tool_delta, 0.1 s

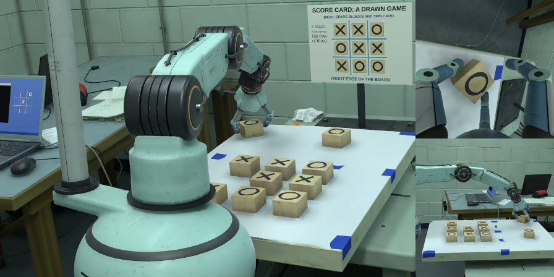R 64 614 2028, -9 81 58, 72 -35 60, 86, tips 0 -51 147, 44 25 146, -44 26 147. Base. Camera 657, -3 31 95, 100 10 0

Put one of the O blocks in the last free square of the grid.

R499500500500500500499t500500500i500500500m500500500 B500500500
